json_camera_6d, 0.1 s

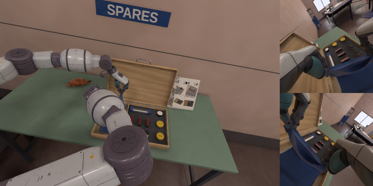R -161 156 890, -13 72 68, 99 3 16, 0, tips 20 47 153, 30 58 154, 8 58 153. L -141 -12 1009, -13 73 67, -99 -13 -5, 0, tips 21 -52 153, 30 -63 155, 5 -58 153. Base. Camera 928, 13 -73 -67
{"right": {"position": [-0.161, 0.156, 0.890], "rotation": [-0.092, -0.692, 0.716, 0.987, 0.030, 0.156], "gripper": 0.000, "thumb": [0.020, 0.047, 0.153], "index": [0.030, 0.058, 0.154], "middle": [0.008, 0.058, 0.153]}, "left": {"position": [-0.141, -0.012, 1.009], "rotation": [-0.052, 0.672, -0.739, -0.990, -0.132, -0.051], "gripper": 0.000, "thumb": [0.021, -0.052, 0.153], "index": [0.030, -0.063, 0.155], "middle": [0.005, -0.058, 0.153]}, "base": [0.000, 0.000, 0.000]}

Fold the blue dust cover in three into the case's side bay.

{"right": {"position": [-0.192, 0.172, 0.909], "rotation": [-0.094, -0.690, 0.717, 0.987, 0.031, 0.159], "gripper": 0.000, "thumb": [0.027, 0.084, 0.135], "index": [0.028, 0.035, 0.142], "middle": [0.007, 0.048, 0.147]}, "left": {"position": [-0.171, 0.003, 1.028], "rotation": [-0.052, 0.669, -0.741, -0.990, -0.133, -0.051], "gripper": 0.000, "thumb": [0.027, -0.089, 0.135], "index": [0.028, -0.036, 0.142], "middle": [0.008, -0.048, 0.147]}, "base": [0.000, 0.000, 0.000]}
